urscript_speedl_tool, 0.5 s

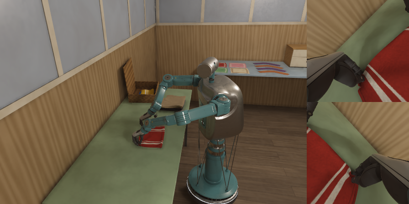R -109 1024 1665, -1 100 0, -100 -1 9, 0, tips 15 38 125, 22 52 126, 6 51 126. L -149 1025 1427, -1 100 0, 98 1 -19, 0, tips 15 -35 124, 21 -49 125, 4 -47 126. Base. Camera 1040, -1 43 90, 100 3 0

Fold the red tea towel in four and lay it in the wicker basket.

speedl(in_tool([-0.001, -0.002, -0.014, 0.00, 0.00, 0.00]), a=5) # right
rq_move(255) # right
set_thumb([0.000, 0.000, 0.000]) # right
set_index([0.000, 0.000, 0.000]) # right
set_middle([0.000, 0.000, 0.000]) # right
speedl(in_tool([-0.001, 0.003, -0.012, 0.00, 0.00, 0.00]), a=5) # left
rq_move(255) # left
set_thumb([0.001, -0.002, -0.001]) # left
set_index([0.000, 0.000, 0.000]) # left
set_middle([0.000, 0.000, 0.000]) # left
set_base([0.000, 0.000, 0.000])
